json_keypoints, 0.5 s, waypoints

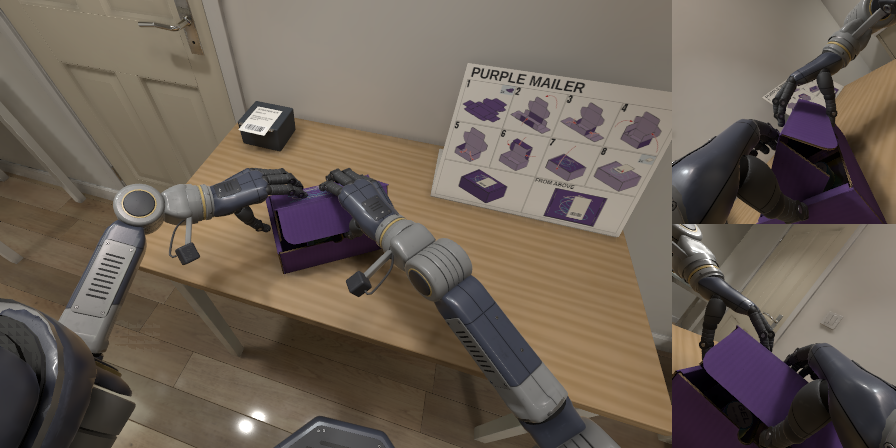R 501 99 914, 46 48 -74, 52 54 67, 86, tips 13 -6 123, 21 95 126, 4 94 125, -13 95 122, -27 95 107. L 486 203 900, 38 -45 -81, -50 64 -59, 85, tips 15 4 124, 19 -99 124, 4 -94 125, -13 -95 122, -28 -93 107. Base. Head 12 52. Camera 106 17 1385, 60 13 -79, 21 -98 0
{"right": {"points": [445.6, 40.7, 1003.6, 473.8, 70.3, 879.0, 528.3, 127.0, 949.7], "thumb": [13.5, -6.4, 123.5], "index": [21.1, 94.5, 125.7], "middle": [4.1, 94.4, 125.4], "ring": [-12.6, 94.9, 121.8], "little": [-27.2, 95.2, 106.9]}, "left": {"points": [440.4, 257.2, 997.0, 460.1, 236.4, 869.2, 512.1, 169.6, 931.2], "thumb": [14.8, 3.6, 124.0], "index": [19.0, -98.7, 124.2], "middle": [4.1, -93.9, 125.3], "ring": [-12.7, -94.9, 121.6], "little": [-27.6, -93.1, 107.5]}, "base": [0.0, 0.0, 0.000], "head": [0.210, 0.906]}

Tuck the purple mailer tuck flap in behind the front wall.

{"right": {"points": [441.9, 39.5, 997.8, 473.9, 73.7, 878.1, 520.5, 123.0, 939.9], "thumb": [15.8, 8.1, 125.3], "index": [21.1, 94.7, 125.7], "middle": [4.1, 93.9, 125.4], "ring": [-12.7, 95.1, 121.8], "little": [-27.2, 95.3, 106.8]}, "left": {"points": [450.3, 228.7, 997.3, 461.5, 229.8, 868.4, 504.5, 152.6, 907.8], "thumb": [15.3, 1.2, 124.3], "index": [22.8, -87.1, 126.5], "middle": [4.1, -93.8, 125.1], "ring": [-12.6, -95.1, 121.6]}, "base": [-0.1, 0.0, 0.000]}
